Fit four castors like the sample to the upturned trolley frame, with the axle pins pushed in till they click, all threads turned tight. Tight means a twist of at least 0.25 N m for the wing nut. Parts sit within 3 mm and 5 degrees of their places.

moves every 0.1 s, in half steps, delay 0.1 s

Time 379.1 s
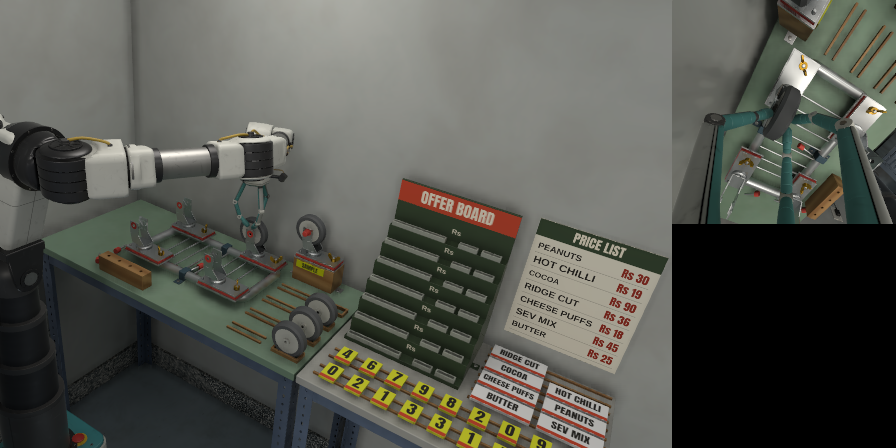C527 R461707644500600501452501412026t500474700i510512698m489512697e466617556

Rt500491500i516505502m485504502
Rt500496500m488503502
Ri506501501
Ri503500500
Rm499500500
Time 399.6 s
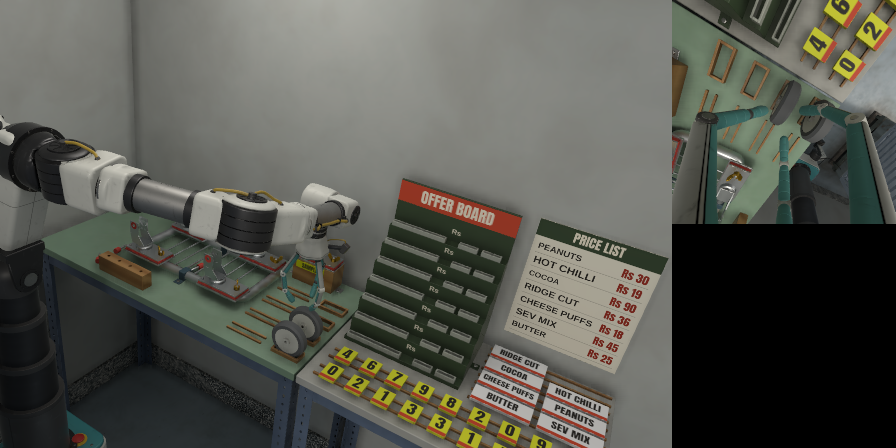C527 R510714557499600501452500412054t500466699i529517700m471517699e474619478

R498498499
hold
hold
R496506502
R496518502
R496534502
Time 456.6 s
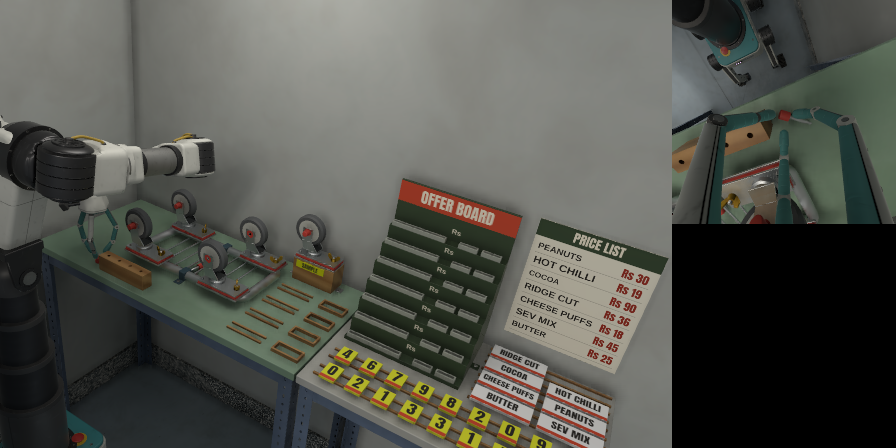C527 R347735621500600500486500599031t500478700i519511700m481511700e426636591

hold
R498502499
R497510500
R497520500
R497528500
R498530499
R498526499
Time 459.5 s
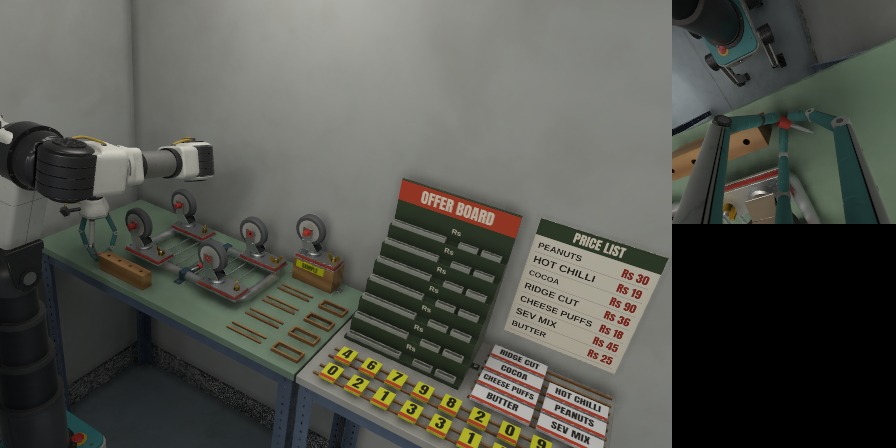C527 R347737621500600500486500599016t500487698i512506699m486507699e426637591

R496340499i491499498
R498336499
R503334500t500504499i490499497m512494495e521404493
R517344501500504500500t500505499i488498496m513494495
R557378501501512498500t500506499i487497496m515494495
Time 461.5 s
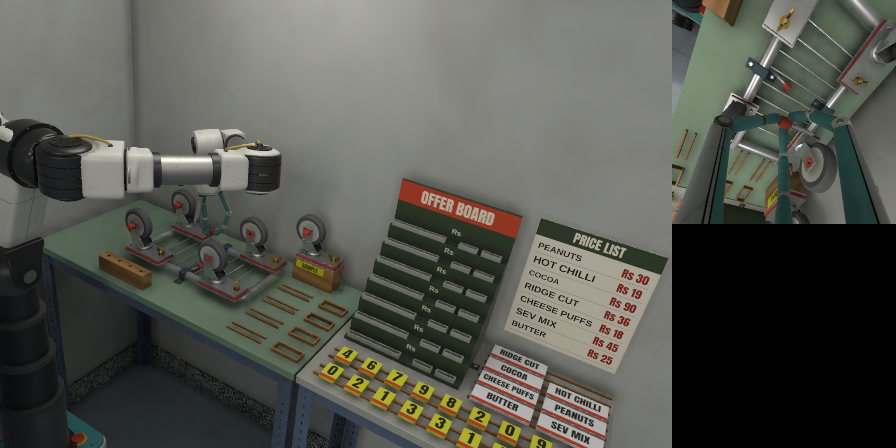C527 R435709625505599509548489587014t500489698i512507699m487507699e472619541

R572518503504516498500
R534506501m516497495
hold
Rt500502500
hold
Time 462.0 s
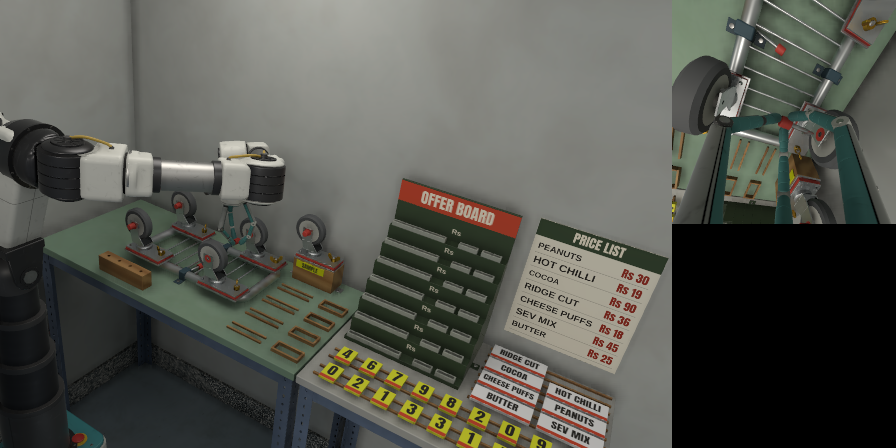C527 R451714626507599511557487581014t500489698i512507699m487507699e474622535

hold
R499498504498492499500m517497494
R503496510497488500500
R505496514497488500500
R506496515i485497495
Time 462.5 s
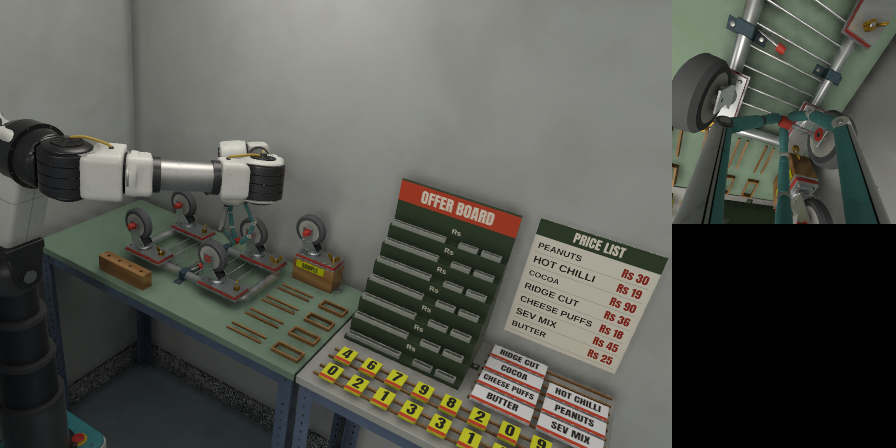C527 R452714626507599511555487583014t500488698i512507699m487507699e474621536

R506498515
R505498514
R503498510
hold
hold
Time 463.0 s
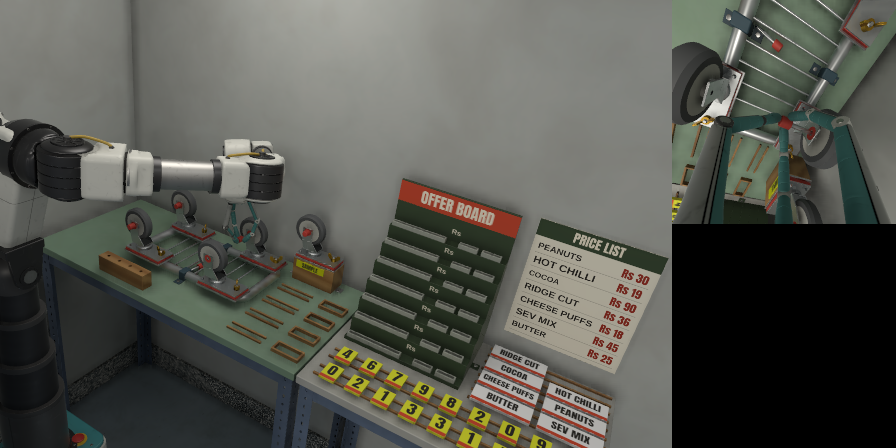C527 R453714630506599510552488584014t500488698i512507699m487507699e473622539

hold
R502496507
R508496516
R510496523t500501500
R510498523m517498495
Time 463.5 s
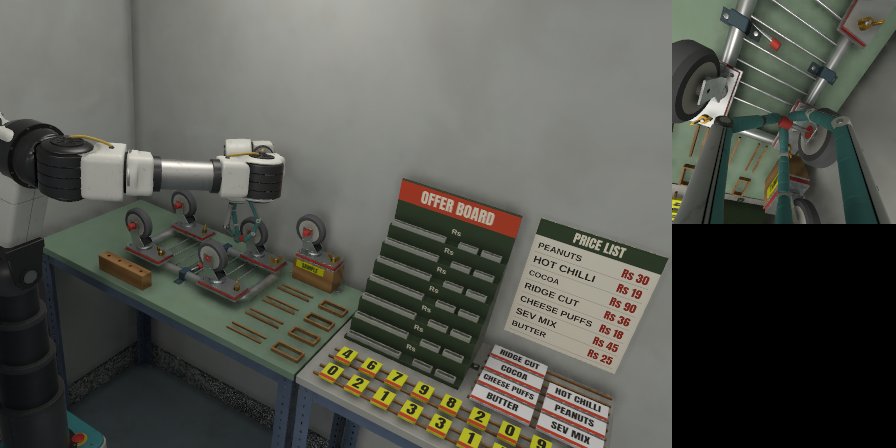C527 R454714631506599510552488584014t500488698i512507699m487507699e473622539

R506498518
Ri484497495
R501496506
hold
Ri484498495
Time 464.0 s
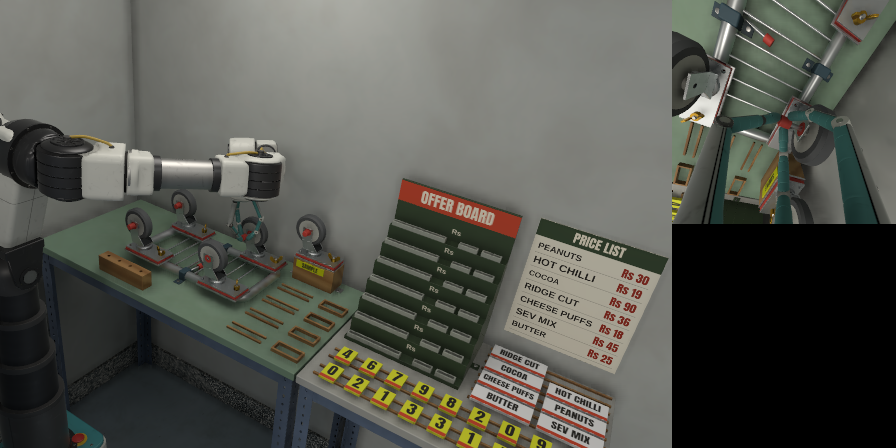C527 R456714634506599510552488584015t500487699i513506699m487506699e472622542

hold
Rt500501500i492499498m509499498
Rt500501500i500499500m501500500
Rt500499500i501500500m499501500
Rt500498500i501501500
Rt500498500i501502500m499502500
Rt500498500i502502500m498502500
Rt500497500i502502500m497502500
Ri502502500m498501500
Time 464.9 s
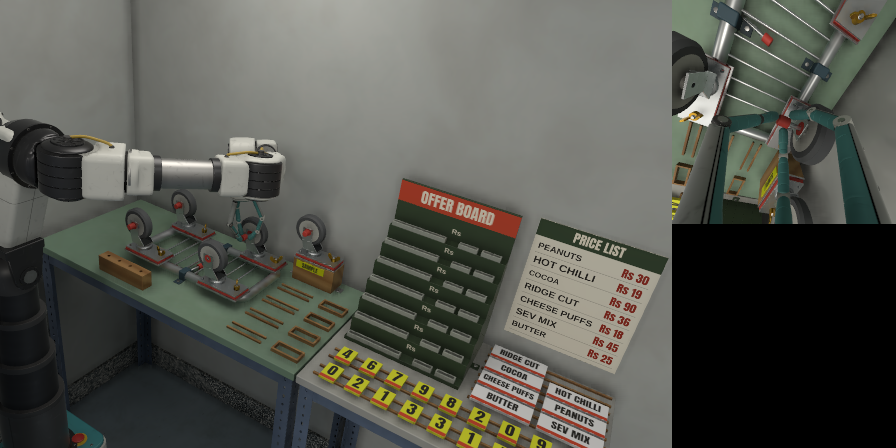C527 R456714634506599511552488584022t500483699i516508699m484508699e472622542

Rt500498500m500501500
Rt500498500i501501500m500501500
R493498492499498502500i501501500
R488498483496494502500
R485498473496492502500
R483498469496492502500
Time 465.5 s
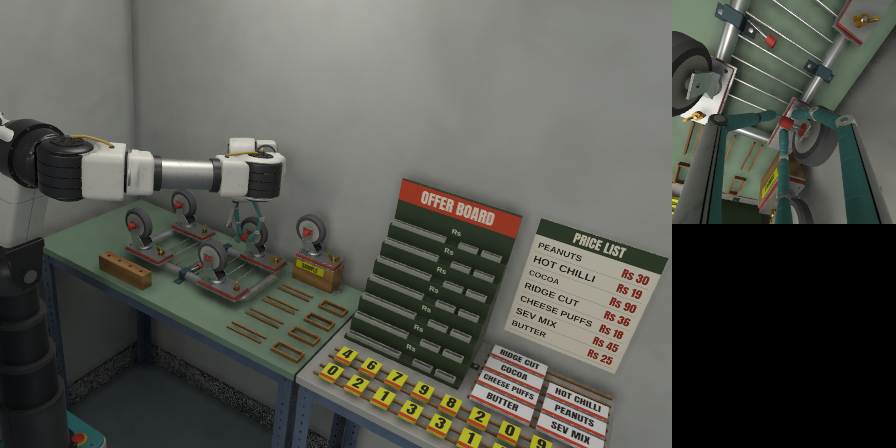C527 R455714633505599509551489586028t500480699i518510699m482510699e472622541

R484498472496494502500
hold
hold
R497498498
Rt500502500i498499500m502499500
Rt500504500i496498500m504498500
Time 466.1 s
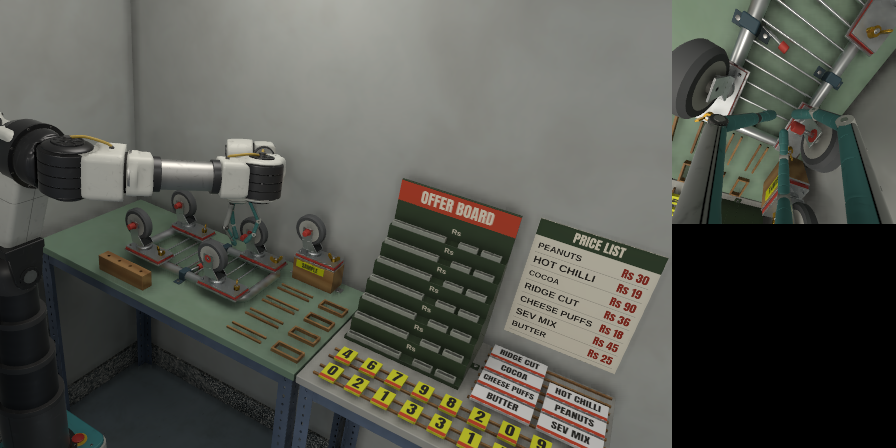C527 R453714628504600508548491587028t500480699i518510699m482510699e473622539

Rt500504500i496498500m504498500
Rt500504500i496498500m504498500
Rt500504500i496498500m504498500
Rt500504500i496498500m504498500
Rt500504500i496498500m504498500
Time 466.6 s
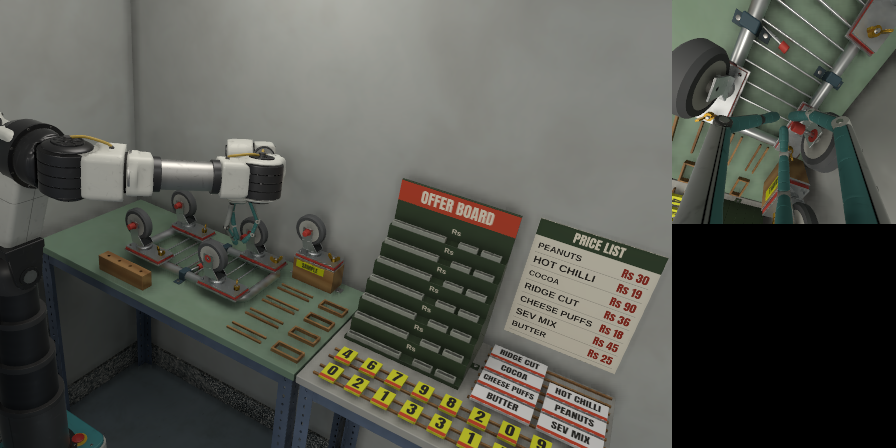C527 R453714628504600507548492587015t500486699i512507699m488507699e473622539

Rt500504500i496498500m504498500
Rt500504500i496498500m504498500
Rt500504500i496498500m504498500
Rt500504500i496498500m504497500
Rt500504500i496498500m504498500
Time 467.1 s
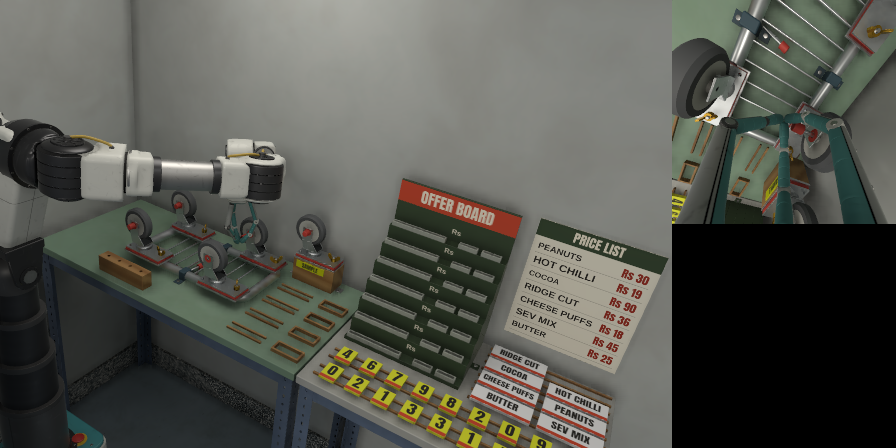C527 R453714628504600507548492587001t500493699i506504700m494504700e473622539

Rt500505498i493496497m507496497
R499498504504500498500t500505498
R503498510508500496500t500505498i493496497m507496497
R505498514512500494500
R508498516513500493500
R508498519513500493500
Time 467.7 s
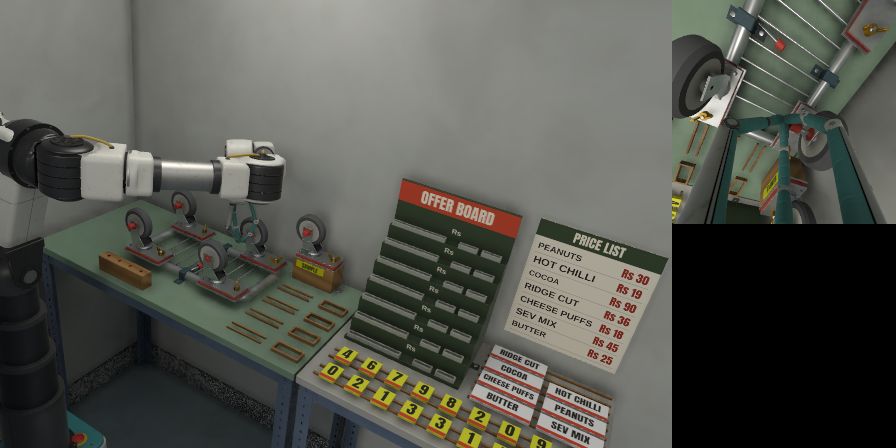C527 R454714630505599510548489587000t500494699i505503700m495503700e473622538

R509498525515500491500
R512498527515500491500
R514498531517500491500
R515498532516500492500
R514498531516500492500m507501498
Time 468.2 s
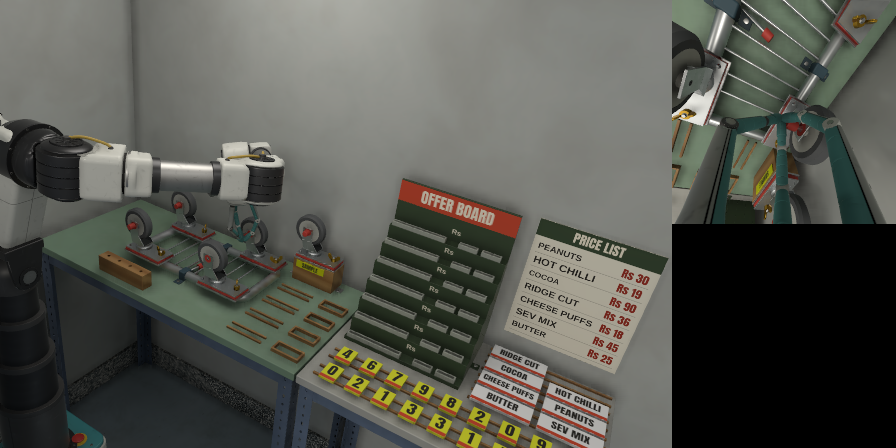C527 R456714634511597520547477585000t500491700i505499699m495498699e474623537

R512496524i494501498
R506496518508500496500t500508497
Rt500509497i494504499m507504499
R506496515i494505499m506505499
hold
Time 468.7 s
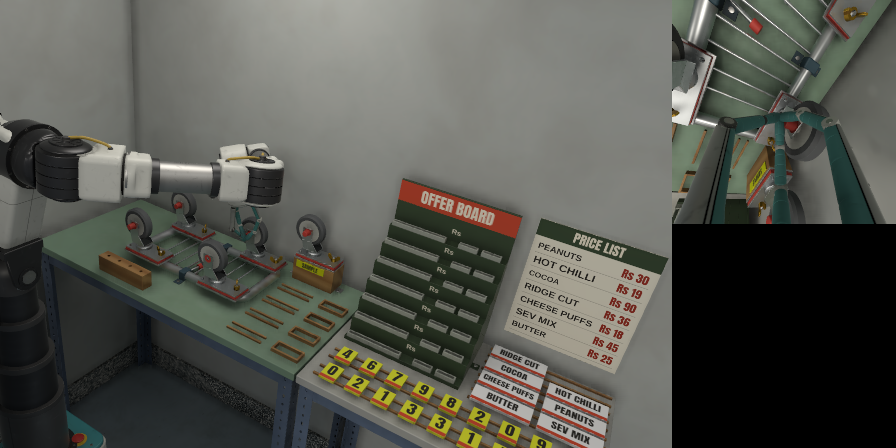C527 R458714637514596526546470584005t500488701i505495698m495495698e474623536

Rt500509497m506506499
Ri495506499
hold
R502494507498500499500
R495494494492500504500m506507500
R489490484484500508500t500507497i497506500m503506500
R484484475481500511500t500502498i501508500m500508500
R484484475483500509500t500495500i505508501m495508501
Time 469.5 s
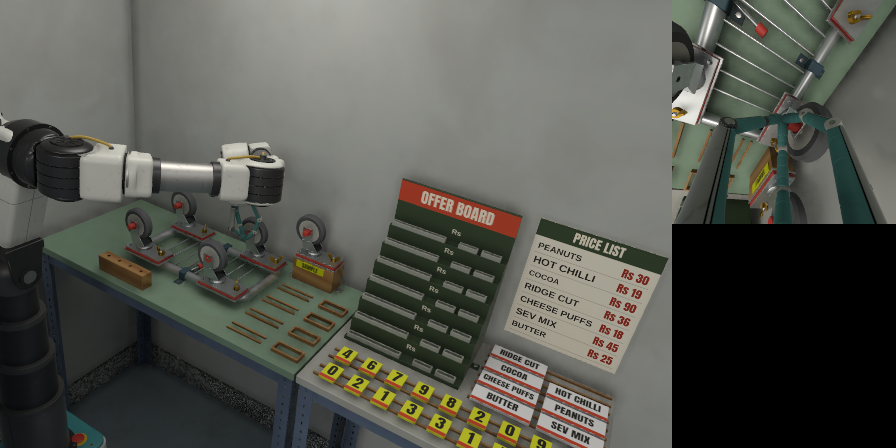C527 R457714635511597521547476585000t500492699i505502699m495502699e474623537

R488488480t500493501i507506501m493506501
Ri505503501
R495496496t500499500m498501500
Ri500499500m500499500
hold
R493500499500504500500t500496500i504501500m497501500
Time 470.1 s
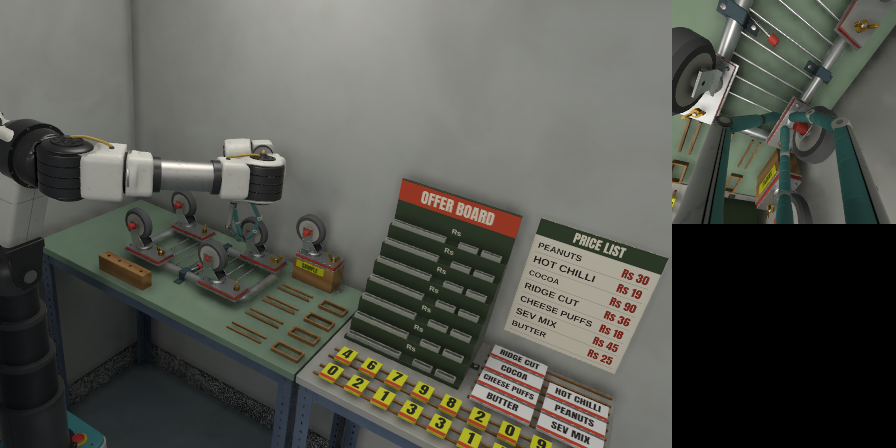C527 R455712632508599515547483587015t500486699i512508700m488508700e474622537

R476512499499528504500t500491500i508504500m492504500
R453528499500556510500e492510519
R433542498500584513500t500497500i503501500m496501500
R420548499501598516500
R414550499501606516500
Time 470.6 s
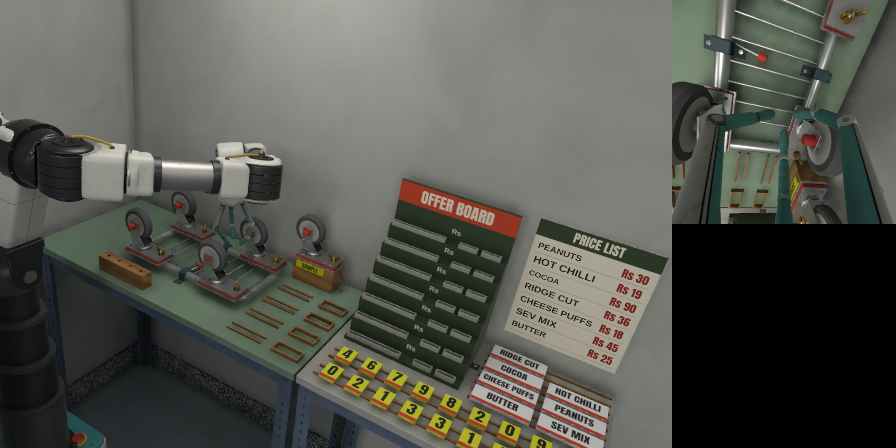C527 R448718631507599512574487566031t500478699i519511700m481511700e472623540

R413552498501608516500
R413554498500608513500
R414552496499608512500
R421548497497600510500
R431542497498588509500
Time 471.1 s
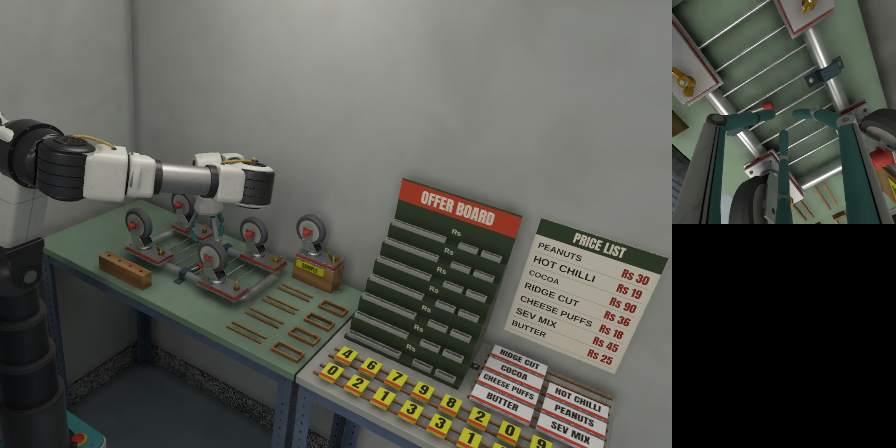C527 R429729631504600507600496494031t500478699i519511700m481511700e467631549

R454528497498558506500
R476512499500530503500
hold
hold
hold
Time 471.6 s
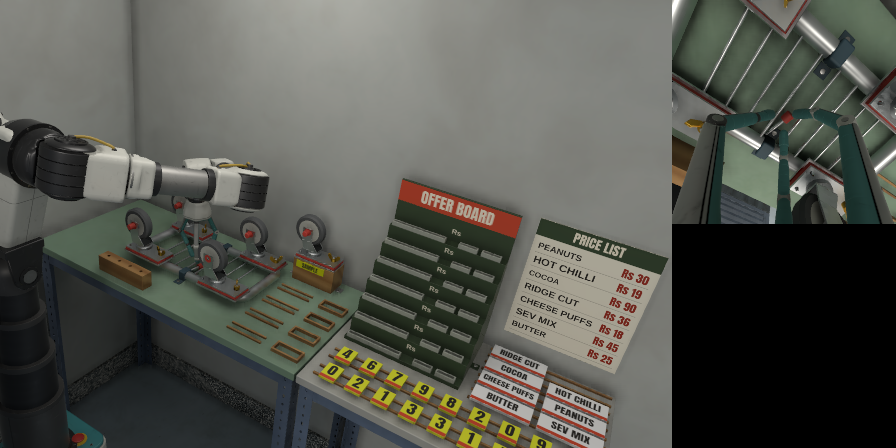C527 R422734630503600505592499462031t500478699i519511700m481511700e464636554

R500504500500504500500t500499501i501501500m500501500
R503512500500506500500
R503522500t500499500
R500524500
R498526499
R496524499t500503500i497498500m503498500
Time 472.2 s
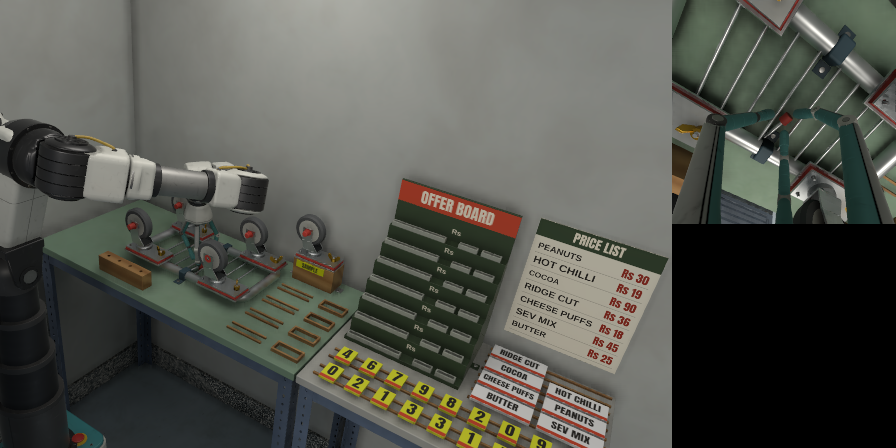C527 R423737631503600505591500459033t500477700i520511700m481512700e464638554

R496518499t500503499i497498499m504497499
R494508501t500507498i491495497m509494497
R496502502t500508497i490494496m510494496
R493500502t500508498i492495498
Ri493498498m508498498
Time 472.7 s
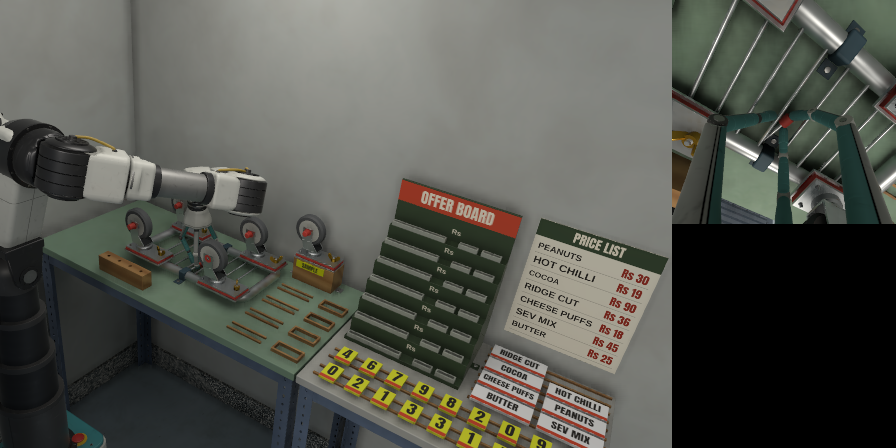C527 R422741631503600505591500460020t500482698i514507698m486507698e463640554

R497498500i492499498
Rt500504499
Rt500503500i493500499m506498499
Rt500504499i492499498m508498498
hold
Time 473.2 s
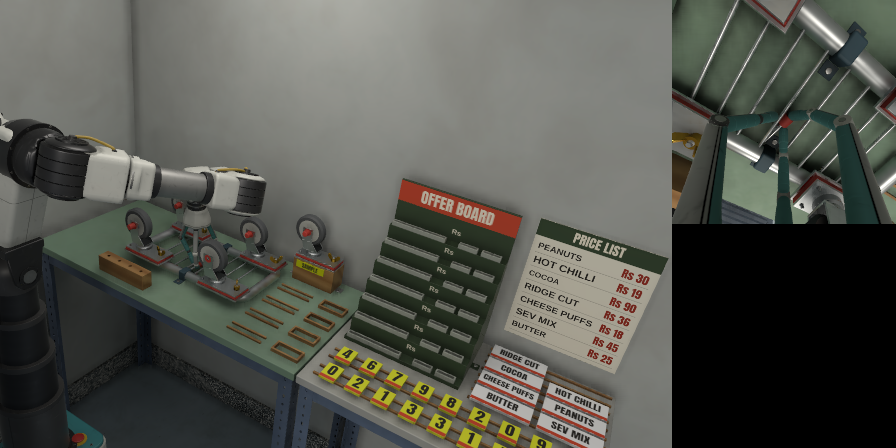C527 R422741631503600505591500460019t500483698i514507698m486507698e463640554

hold
Ri491499498
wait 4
Ri491499497m509498497
hold
Rt500503499
hold
Rm509498498
hold
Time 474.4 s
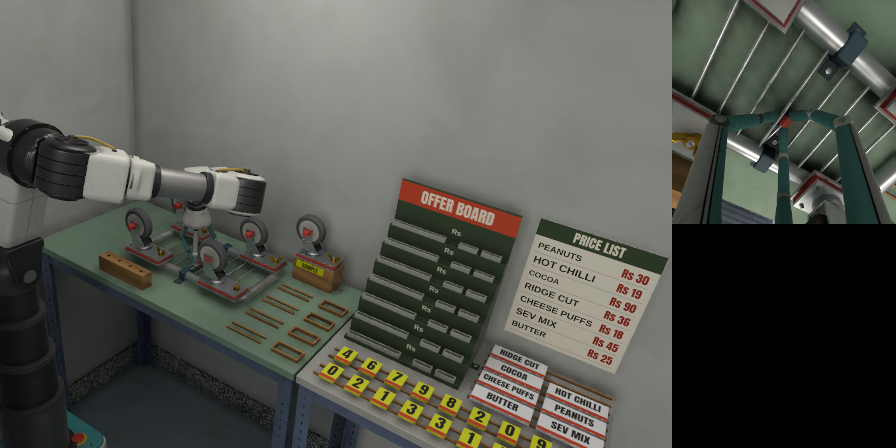C527 R422741631503600505591500460019t500483698i514507698m486507698e463640554

hold
hold
hold
hold
Ri490499497
hold
Rm510498497
R498498499
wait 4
Rt500503499m510499497
hold
hold
hold
Rt500502500
Ri490500497
hold
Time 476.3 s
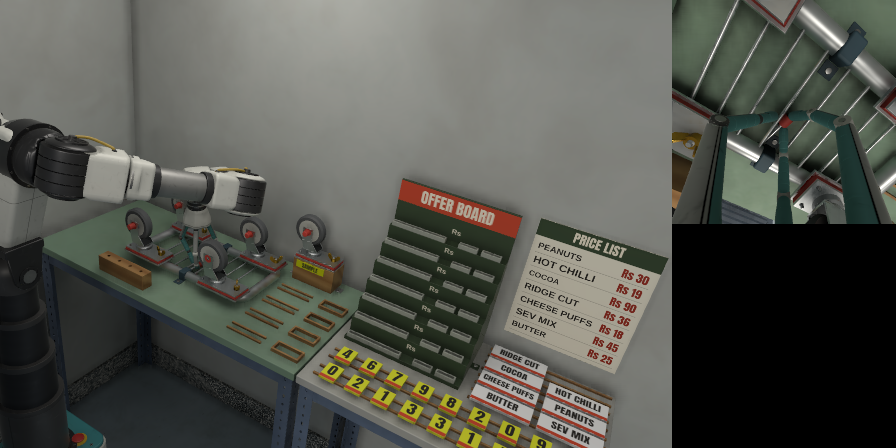C527 R422741631503600505591500460019t500483698i514507698m486507698e463640554

hold
Rt500503499i490499497
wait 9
Rm510500498
hold
hold
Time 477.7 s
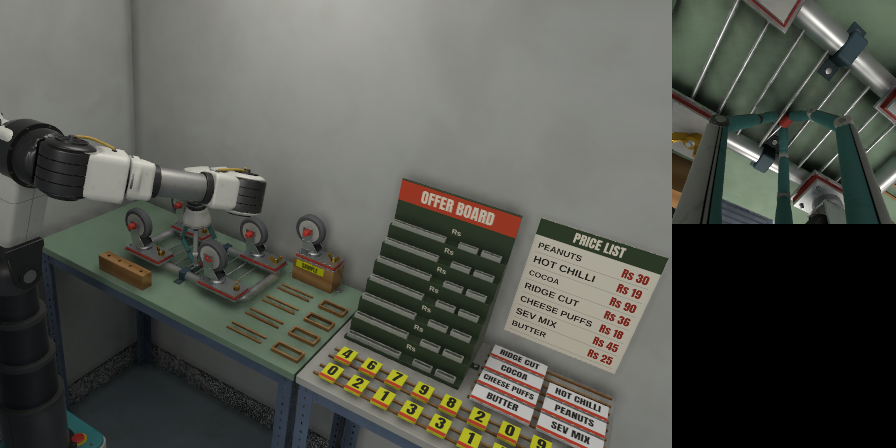C527 R422741631503600505591500460019t500483698i514507698m486507698e463640554

Rm510499497
hold
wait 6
Rm510500497
R500498500500498500500
R504498505500490500500
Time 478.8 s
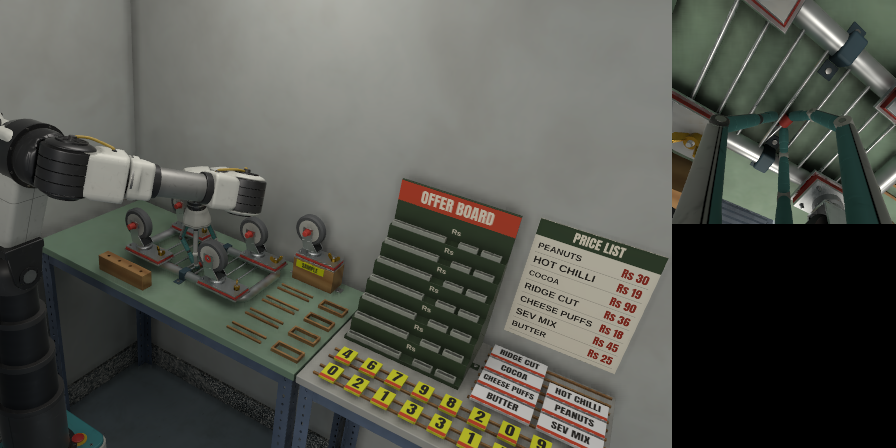C527 R422741631503600505591500460019t500483698i514507698m486508699e463640554

R505498509500482500500
R509498512500476500500
R507496513501476498500m509499497
R509496515501476498500m509499498
R509496515501476498500
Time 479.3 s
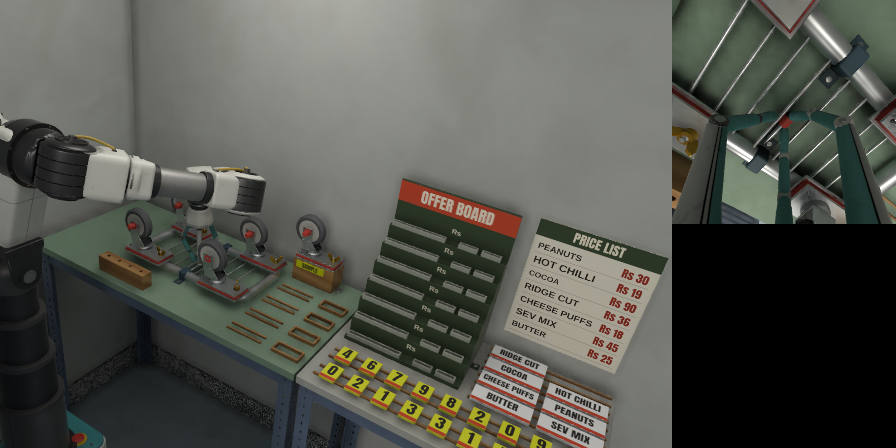C527 R423741633502600505596500471020t500482699i513507698m486508698e462640555

R510496513500476500500m510498497
R510494510500478500500
R509488505i491499497
R507478501500492500500
R506466499i491499498
